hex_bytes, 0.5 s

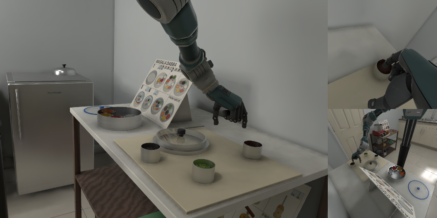R 231 236 820, 17 96 23, 91 -7 -42, 51, tips 15 2 125, 15 92 126, 6 43 74, -10 40 66, -21 39 59. Base. Camera 340, 1 24 97, 100 -6 0

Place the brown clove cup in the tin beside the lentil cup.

75EB908CA7EE8DEA69786800800800800800800800800800800800800800800800800800800
